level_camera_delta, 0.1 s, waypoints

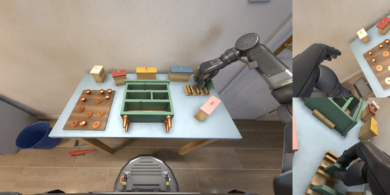R 317 388 402, 0 100 0, -100 0 -1, 3, tips 15 38 124, 24 56 126, 6 56 126, -10 41 64, -21 40 57. L -418 102 197, 0 100 0, 0 0 -100, 96, tips 15 12 123, 21 -106 124, 4 -106 125, -13 -107 122, -28 -104 102. Base. Head 0 46. Camera 469, 0 80 60, 100 0 0

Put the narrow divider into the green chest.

R495443500500501500497t503522491i498489495m499488494r500500495l500500496 L499500499 B500500500 E501500
